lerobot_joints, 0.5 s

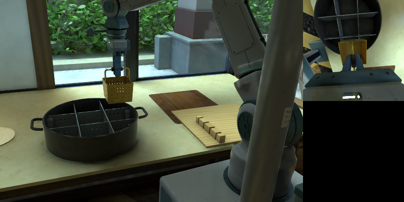R joints 5 35 40 82 -23 71 -48, 583 196 241, 0 0 -100, 100 -8 0, 13. Torso joints 457. Camera -374 491 535, 84 -38 -37, -40 -91 2
{"j1.pos": 5.3, "j2.pos": 34.5, "j3.pos": 40.0, "j4.pos": 82.4, "j5.pos": -22.7, "j6.pos": 71.4, "j7.pos": -48.3, "grip.pos": 12, "t1.pos": 457.3}

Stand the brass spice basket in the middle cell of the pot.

{"j1.pos": -7.1, "j2.pos": 40.4, "j3.pos": 38.1, "j4.pos": 76.0, "j5.pos": -24.9, "j6.pos": 72.0, "j7.pos": -38.7, "grip.pos": 0, "t1.pos": 457.4}
